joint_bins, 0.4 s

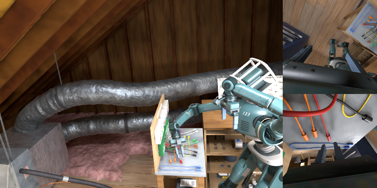R joints 70 38 -79 84 101 -66 127, 512 -96 53, -3 54 -84, -100 -3 1, 25. L joints 160 47 -118 98 -42 111 -132, 331 250 448, 0 0 -100, 0 -100 0, 110. Torso joints 375. Base. Camera 886 1316 1038, -10 -94 -32, -98 14 -11

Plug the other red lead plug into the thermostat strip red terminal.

123 130 131 127 131 135 127 59 128 128 128 128 128 128 128 255 128 128 128 128
